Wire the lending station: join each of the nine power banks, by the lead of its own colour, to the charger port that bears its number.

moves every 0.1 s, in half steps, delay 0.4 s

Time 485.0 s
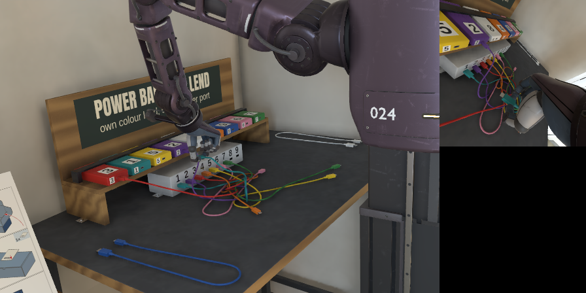C517 R483593518500600500554500584002t516528590i517547591m505538552r491536547l482535543e472489469

R455502460500464502500
R460504466500468502500
R463504469500472500500
R465502473500478500500
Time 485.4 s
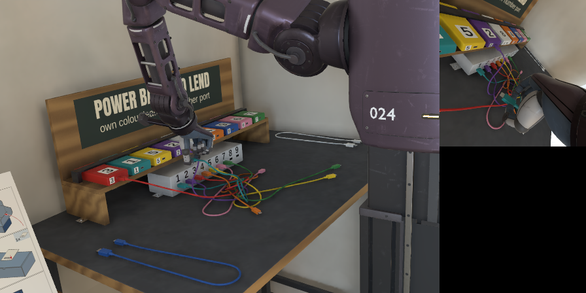C517 R477594514500600500538500592002t516528590i517547591m505538552r491536547l482535543e469489463

R470500474500482500500
R472502476500486500500
R472502478500488502500
R470502478500490502500
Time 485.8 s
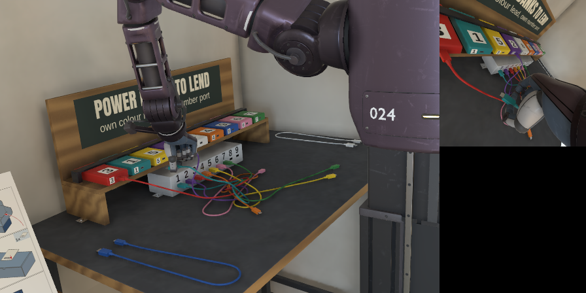C517 R468595507500600500516500599002t516528590i517547591m505538552r491536547l482535543e470488462

R472502478500490500500
R475502480500490500500
R479502483500492500500
R488500490
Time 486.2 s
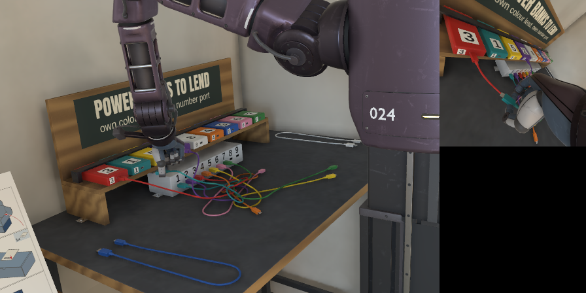C517 R461595502500600500506500600002t516528590i517547591m505538552r491536547l482535543e469488461

hold
hold
hold
hold
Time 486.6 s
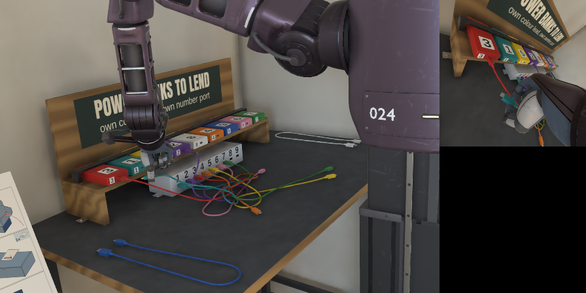C517 R456596498500600501500499600002t516528590i517547591m505538552r491536547l482535543e469488460

hold
hold
R502500500
hold
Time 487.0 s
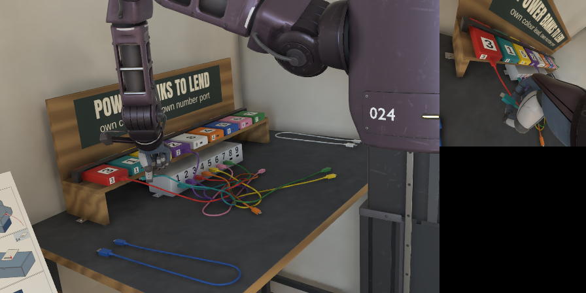C517 R456596498500600500500500600002t516528590i517547591m505538552r491536547l482535543e469488460

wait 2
R505498503500504500500
R507500509500510500500
R509502517500518500500e493510495
R512504524500526500500
R514504528500530500500
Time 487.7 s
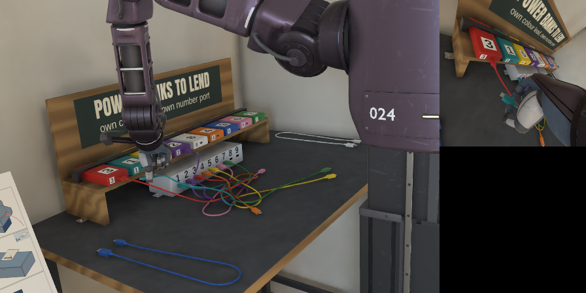C517 R456596499500600500501500600002t516528590i517547591m505538552r491536547l482535543e469488460

R517504532500532500500
R517504534500534500500
R517504534500534500500
R517504532500534500500
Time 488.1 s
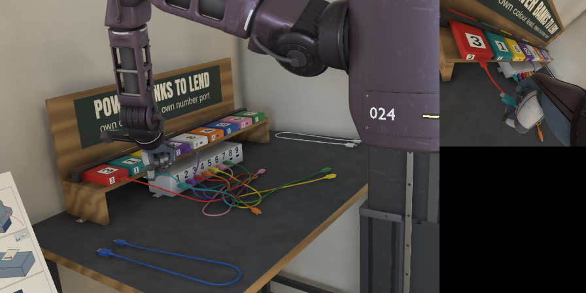C517 R458597504500600500518500598002t516528590i517547591m505538552r491536547l482535543e468490461

R517504530500532500500
R516504528502530500500
R514504524502528500500
R511502519500520500500
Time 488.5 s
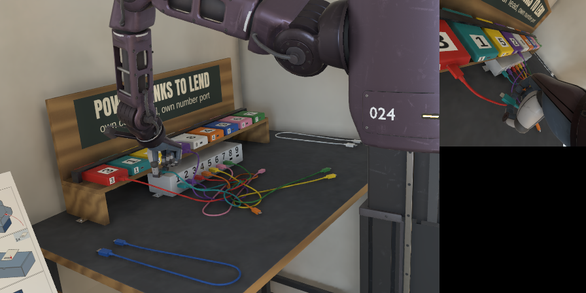C517 R461598511500600500542500591002t516528590i517547591m505538552r491536547l482535543e470493468

R508502511500512500500
hold
R502498500
hold
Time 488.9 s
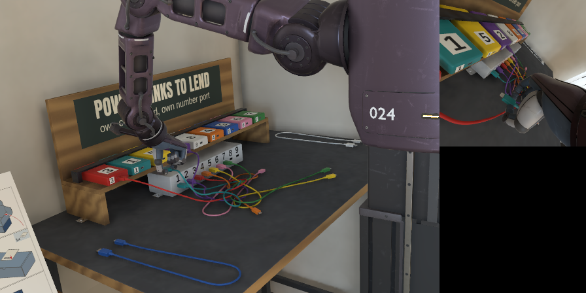C517 R464599517500600500559500581002t516528590i517547591m505538552r491536547l482535543e471495473

hold
R491500505504500501500
R478502516507500503500
R465506526511500506500
R457510533515498508500
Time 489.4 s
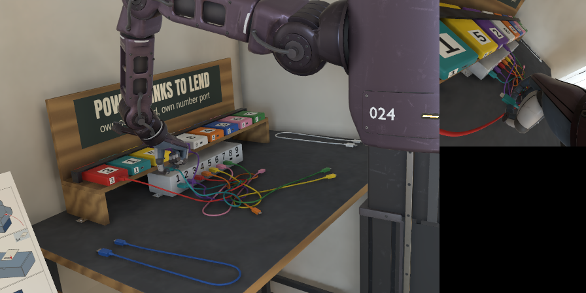C517 R464599518500600500561500579002t516528590i517547591m505538552r491536547l482535543e471496474

R458508531
R465506526
R474502518502500502500
R484500513
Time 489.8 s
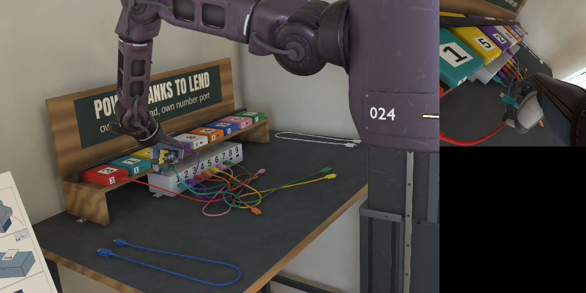C517 R459600522497600506561497579002t516528590i517547591m505538552r491536547l482535543e470501474

R493498505
R498498500
hold
hold
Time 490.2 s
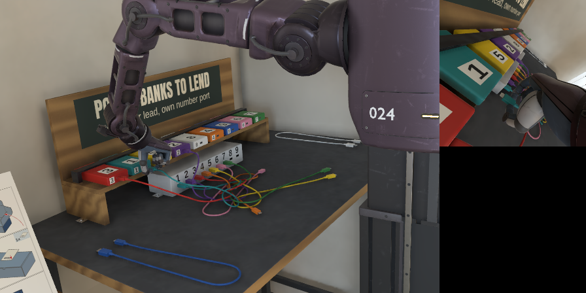C517 R452601528496599510560495580002t516528590i517547591m505538552r491536547l482535543e470506477

hold
hold
R500500500
R496500503
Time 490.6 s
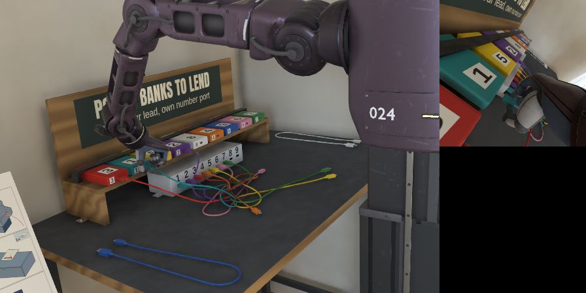C517 R451601529496599510560495580002t516528590i517547591m505538552r491536547l482535543e470506477

R494500503
R494500503
R494500503
R494498503
hold
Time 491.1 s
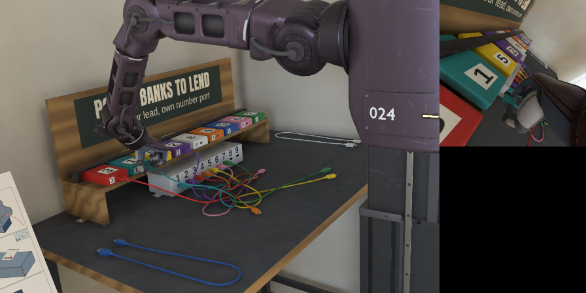C517 R450601529496599510560495580002t516528590i517547591m505538552r491536547l482535543e470507477

hold
hold
R498500500510500511500t504514493i501487493
R496498501517500522500t504515492i502486492
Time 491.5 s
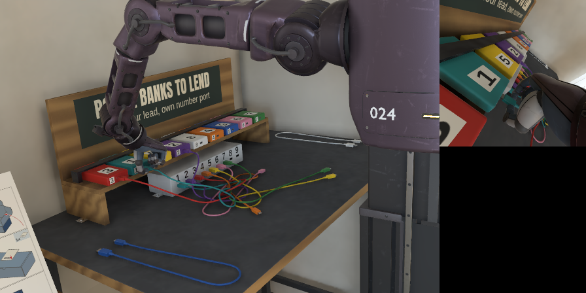C517 R449602530496599510560495580002t515528590i517547591m505538552r491536547l482535543e471508478

R494496499517500522500t504516491i502485491
R493496497513500516500t504517491
R496498501505500509500i503486491
R497498505
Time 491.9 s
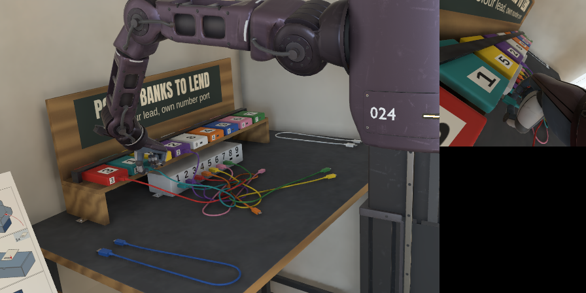C517 R449602530489598516561494579001t515528590i516547591m505538552r491536547l482535543e470507476

hold
R494496499
hold
R494498501
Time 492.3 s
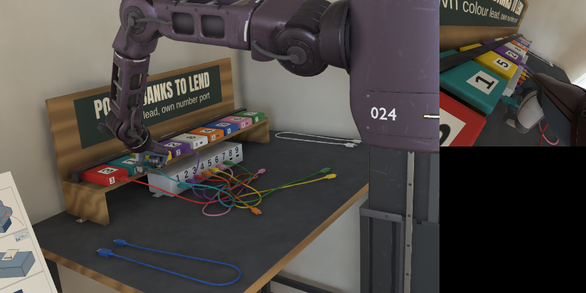C517 R448602531482596521561495579001t515529590i516547591m505538552r491536547l482535543e469506475

hold
hold
R494496503493500507500t505518489i504483488
R494496503488500512500t505520488i504481487
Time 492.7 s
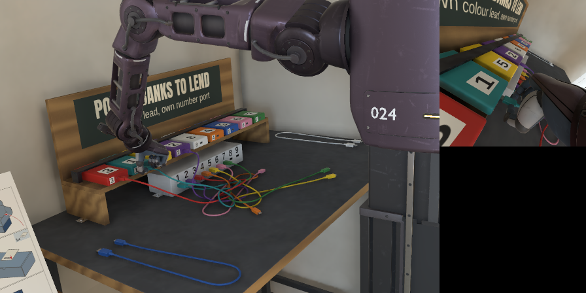C517 R448601530482596521561494579001t515529590i516547591m505538552r491536547l482535543e469506475

R492496501484498515500i504481486
R490496502486498512500i505481486
R492498503494500503500
R493498505507500495500
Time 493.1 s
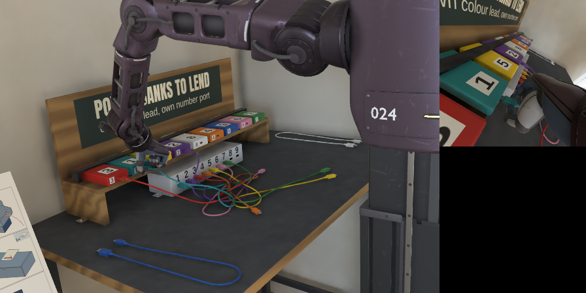C517 R448601531478596517562501579001t514529589i515547591m505538552r491536547l482535543e470505475

R490498502518500487500
R490498498524500482500
R490498498524500482500
R490498502518498487500
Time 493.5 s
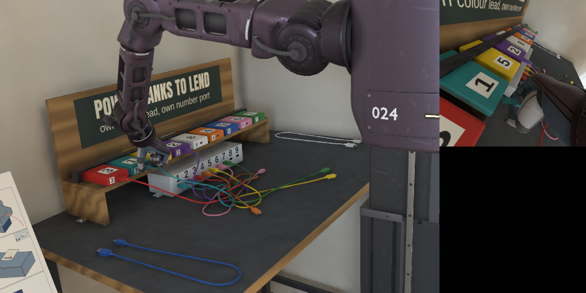C517 R448601531475596513561505579001t514530589i515547591m505538552r491536547l482535543e470504476

R492498501502498500500
R496500501487500510500
R498496498487500510500
hold
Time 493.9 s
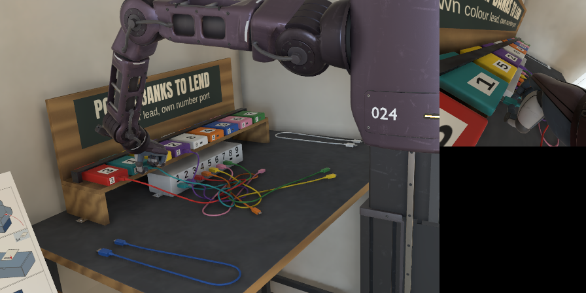C517 R448601531486595528561486578001t515530589i515547591m505538552r491536547l482535543e469508475

hold
hold
R496498501t504519489
Rt504518490i505482487
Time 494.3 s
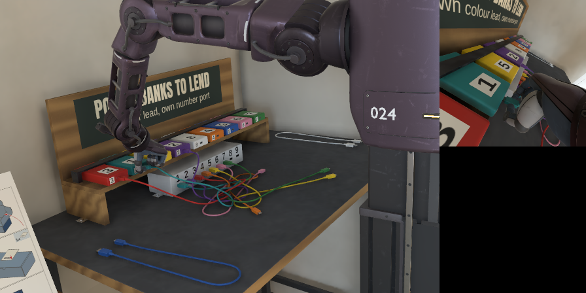C517 R447601531482596521561494579001t516529590i515547591m505538552r491536547l482535543e469506475

hold
R494500501
Rt503517491i504483488
R492500501
hold
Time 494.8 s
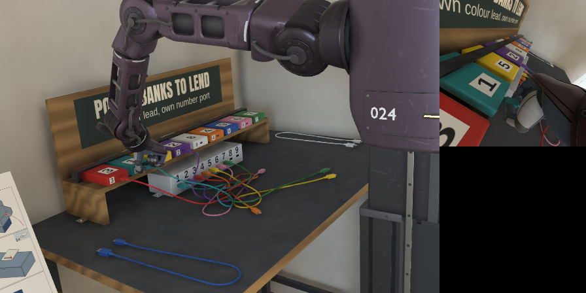C517 R447601531482596521561494579001t516529590i515547591m505538552r491536547l482535543e469506475

hold
R492500501493500507500t505519490i505481486
R492500503486500512500t505521488i505480484
R490498502484498513500
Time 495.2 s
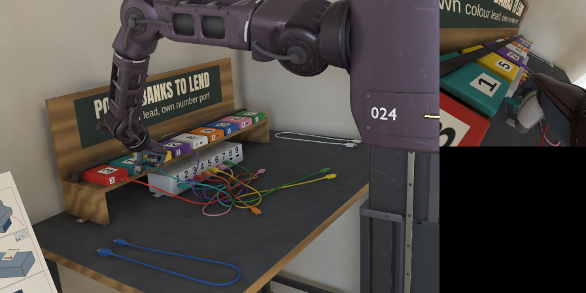C517 R447601531482596522561494579001t515529589i515547591m505538552r491536547l482535543e469507475

R488498502486498512500
R488500504495500505500
R491498505507500495500i505479484
R488500502518500485500
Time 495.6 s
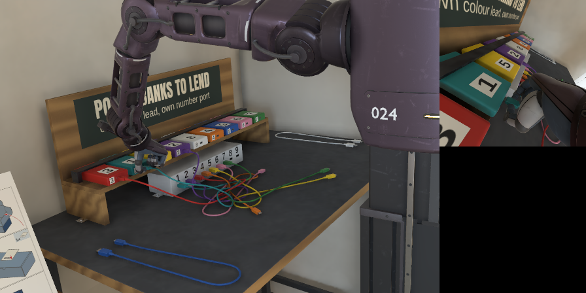C517 R447601531477596515562502579001t515530589i515547591m505538552r491536547l482535543e470505476

R486500498524498482500
R488498500522498484500
R488498502517500489500
R490498502502500500500
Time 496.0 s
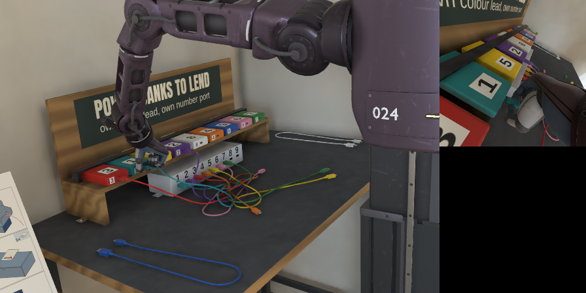C517 R447601532477596515562503579000t514530589i515547591m505538552r491536547l482535543e470506476

R490500502487498510500
R490500502487498510500
R490498502
hold
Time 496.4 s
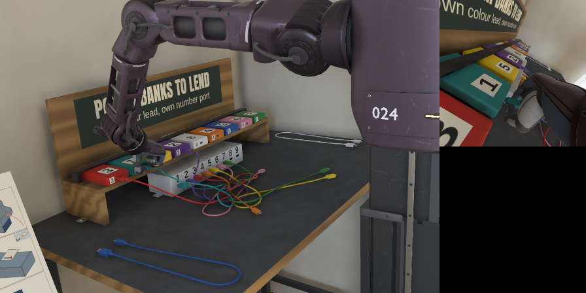C517 R447601532486595528561486578000t514530589i515548591m505538552r491536547l482535543e469509475

hold
R488498502493500505500t506521488i506478482
R488498502486500512500t506522487i506478481
R486498502484498515500i506478480
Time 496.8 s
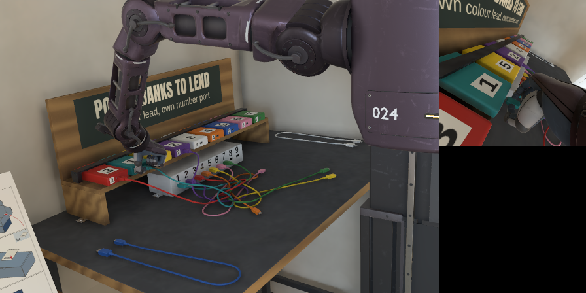C517 R447601532481596521561494579000t514530589i515547591m505538552r491536547l482535543e469508475

R486498500486498512500
R486498502495498505500i506478481
R488498504507500495500
R486498502518500485500
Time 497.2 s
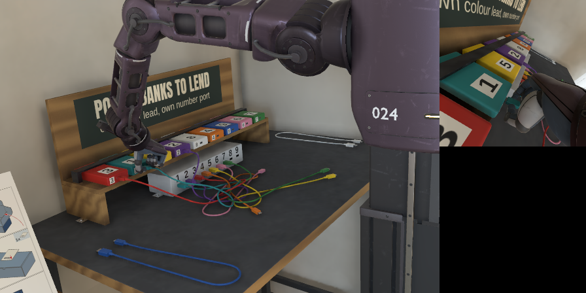C517 R447601532477596515562503579000t514530589i515547591m505538552r491536547l482535543e470506476

R484500498524498482500
R484498500522498484500
R486498500517500489500
R488498502502500500500t505523484i505478483
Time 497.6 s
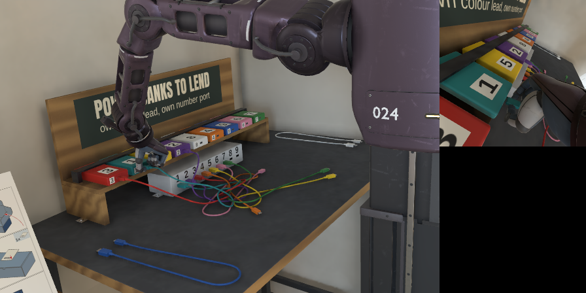C517 R447601532477596515562503579000t513530590i516547590m505538552r491536547l482535543e470507476

R488498502487498510500
hold
Rt506522486
hold
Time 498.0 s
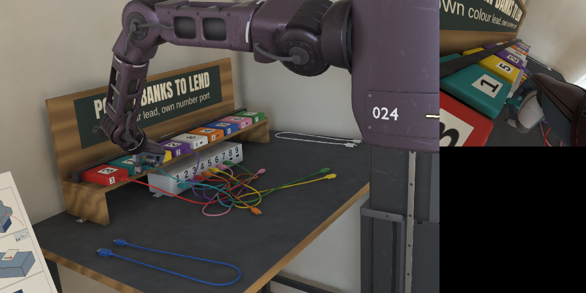C517 R447601532486595527561486578000t514530589i516547591m505538552r491536547l482535543e469510475

hold
Rt508520487i506477480
Rt507519489i505478482
R492498499t507515492i505480486
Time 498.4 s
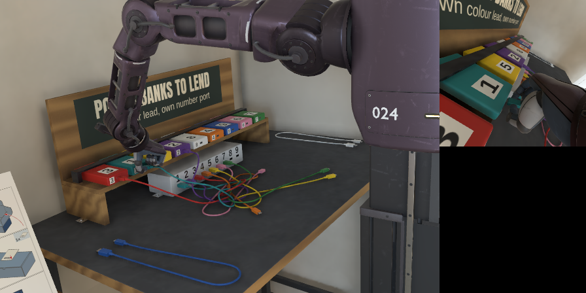C517 R446601532482596522561494579000t511532588i516548592m505538552r491536547l482535543e469508475

R496498499t506513494i504482488
R498498498t507512495i504484489
R498498500498500500500t506511495i503485490
R498498500t505511495i503486490
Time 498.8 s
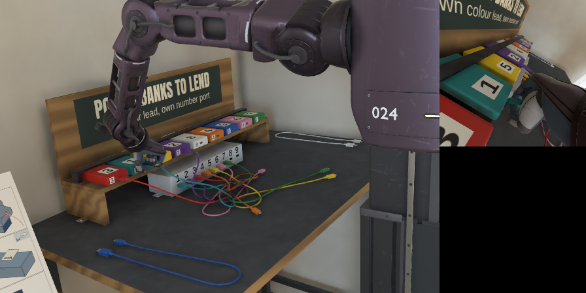C517 R446601533482596522561494579000t511532588i515548592m505538552r491536547l482535543e469508475

Rt505510495i503487491
Rt505510496
hold
Rt504508497i502491494
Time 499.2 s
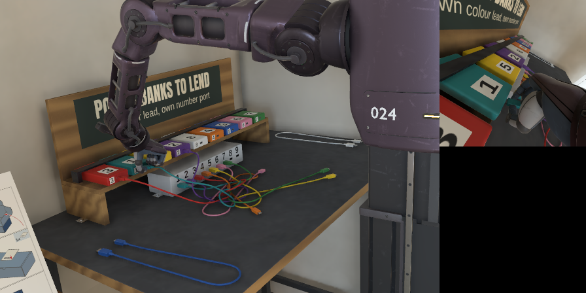C517 R447601533482596521561495579000t512530589i516548592m505538552r491536547l482535543e469507475

Rt502503499i501497498
Rt500499500i500501500
R498500498t500497500i499503500
Rt500495500i499504500
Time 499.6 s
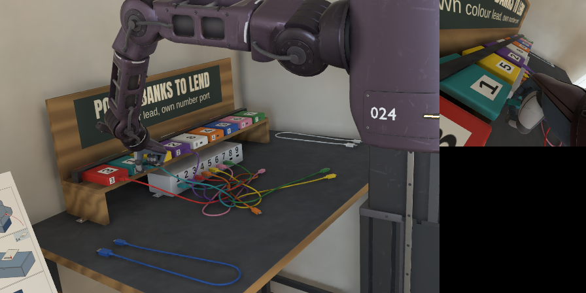C517 R447601533482596521561495579001t512529589i515547592m505538552r491536547l482535543e469507475

hold
Rt500498500i500503500
Rt502500501i500502500m500499504r500500503l500499503
Rm500498506
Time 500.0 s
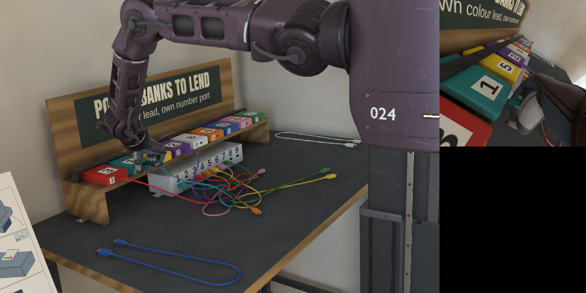C517 R446601533481596521561495579004t512527590i515550592m505538552r491536547l482535543e469507475

R502498498m500500506r501497504l501498503
Rt501500500m500500505r500498505l501499504
R503498495t501500500m500500504r500500503
Rm500499503r500501503
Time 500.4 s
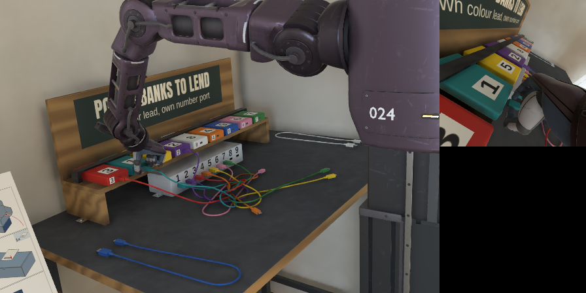C517 R446601533481596521561495579008t513524590i515554592m505538554r491536549l482534544e469507475

R505498495r500500502l500500501
R507498493m500500501l500500501
R510498488
R514498486
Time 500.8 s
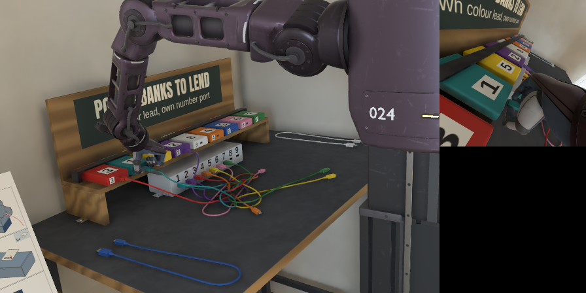C517 R447601532482596521561495579008t514525590i515554592m505537561r492534553l482533549e469507475

R516498483
R514498484
hold
R503498495
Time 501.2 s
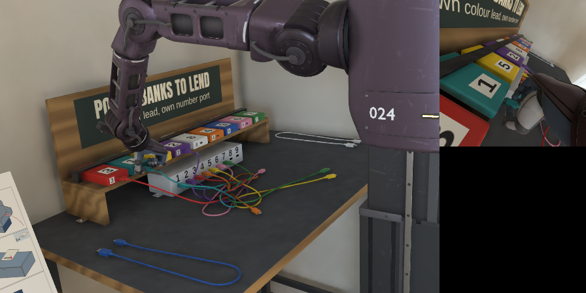C517 R448601531482596521561495579008t514525590i515554592m505537562r492534555l482533550e469505474

hold
hold
R502500502t500505500i500495500
R505500505
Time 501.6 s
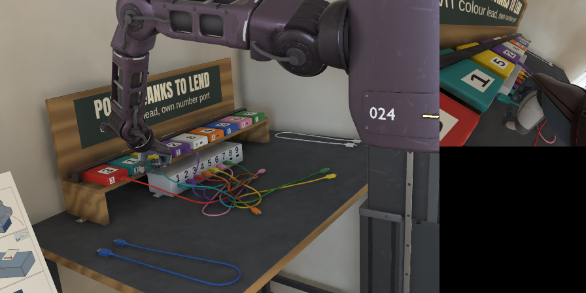C517 R450601529482596521561495579008t514525590i515554592m505537562r492534555l482533550e468504473

R505500505i500495500
Ri501494500
Ri501495500
Rt500502500i501494499
Rt500500499i500498498
